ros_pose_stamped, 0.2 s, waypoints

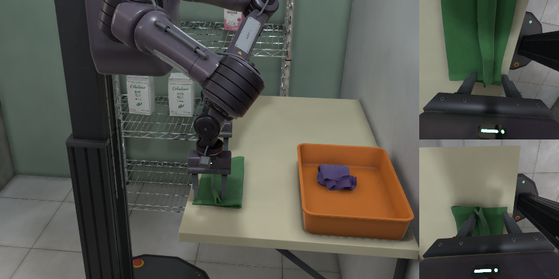R 239 -127 811, 0 0 -100, -100 -7 0, 61. L 225 87 810, 0 0 -100, -100 -7 0, 59. Base. Camera 371 -1217 1531, -11 89 -45, 99 12 0
right_pose: {position: {x: 0.2391, y: -0.1267, z: 0.8108}, orientation: {x: 0.733, y: -0.680, z: -0.002, w: 0.001}}
right_gripper: {position: 0.0614}
left_pose: {position: {x: 0.2251, y: 0.0872, z: 0.8096}, orientation: {x: 0.732, y: -0.681, z: -0.001, w: 0.001}}
left_gripper: {position: 0.0595}
base: {forward: 0.0000, left: 0.0000, turn_left: 0.000}

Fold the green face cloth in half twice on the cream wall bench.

right_pose: {position: {x: 0.2109, y: -0.1283, z: 0.8194}, orientation: {x: 0.732, y: -0.681, z: 0.001, w: -0.002}}
right_gripper: {position: 0.0304}
left_pose: {position: {x: 0.1960, y: 0.0855, z: 0.8152}, orientation: {x: 0.732, y: -0.681, z: -0.001, w: 0.001}}
left_gripper: {position: 0.0305}
base: {forward: 0.0000, left: 0.0002, turn_left: 0.000}
